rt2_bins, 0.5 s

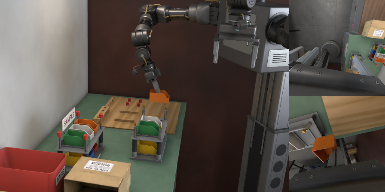R 362 -299 222, -35 20 -91, -50 -87 0, 2. L 400 369 546, 0 0 -100, 76 -65 0, 110. Base. Camera 1140 1410 840, -36 -87 -33, -93 37 4

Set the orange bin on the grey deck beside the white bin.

0 172 187 125 128 128 128 255 128 128 128 128 128 128 0 128 128 128
